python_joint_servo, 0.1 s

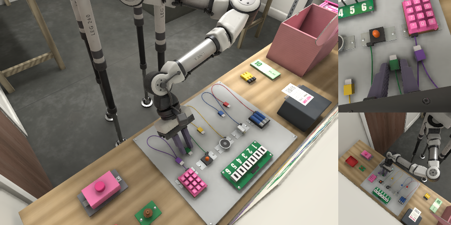R joints -51 88 109 129 140 82 -101, 711 -50 16, 56 14 -81, 25 -97 0, 21. Torso joints 636. Base. Camera 982 -265 632, -53 30 -79, 47 88 2
arm.servo_j([-0.884, 1.535, 1.897, 2.255, 2.435, 1.434, -1.770])
arm.gripper.move(0.021)
torso.move(0.636)
base.move(0.000, 0.000, 0.000)

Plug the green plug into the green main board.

arm.servo_j([-0.885, 1.533, 1.898, 2.255, 2.436, 1.430, -1.770])
arm.gripper.move(0.000)
